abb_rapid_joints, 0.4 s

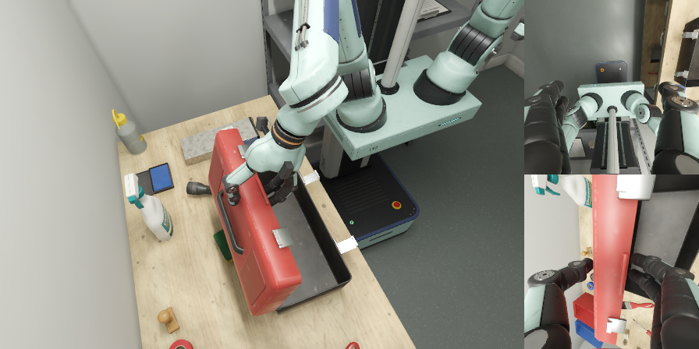R joints 25 -3 -4 96 -67 82 -133, 379 -661 324, -3 -43 -90, -2 90 -43, 61, tips 0 -42 177, 15 41 178, -15 41 178. L joints -70 24 -28 57 -71 157 65, 368 -20 542, 0 0 -100, 0 -100 0, 152, tips 0 92 177, 15 -91 178, -15 -91 178. Torso joints 532. Camera 715 -716 897, -55 13 -83, 34 94 -8
T_ROB_R: MoveAbsJ [24.8,-2.9,-3.9,95.8,-67.0,82.0,-133.0], vmax, fine, tool0;
T_ROB_R: g_MoveTo 60.5;
T_ROB_R: Set_thumb [0.0,-41.5,176.7];
T_ROB_R: Set_index [15.2,41.5,177.8];
T_ROB_R: Set_middle [-15.2,41.5,177.8];
T_ROB_L: MoveAbsJ [-70.3,23.9,-27.6,56.5,-71.5,156.5,64.6], vmax, fine, tool0;
T_ROB_L: g_MoveTo 152.3;
T_ROB_L: Set_thumb [0.0,92.1,176.6];
T_ROB_L: Set_index [15.2,-90.6,178.0];
T_ROB_L: Set_middle [-15.2,-90.6,178.0];
Set_torso [531.5];

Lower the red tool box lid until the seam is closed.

T_ROB_R: MoveAbsJ [21.7,-6.2,0.0,106.0,-71.0,81.7,-121.9], vmax, fine, tool0;
T_ROB_R: g_MoveTo 61.9;
T_ROB_R: Set_thumb [0.0,-42.1,176.7];
T_ROB_R: Set_index [15.2,41.9,177.6];
T_ROB_R: Set_middle [-15.2,41.9,177.6];
T_ROB_L: MoveAbsJ [-70.3,23.9,-27.6,56.6,-71.4,156.5,64.6], vmax, fine, tool0;
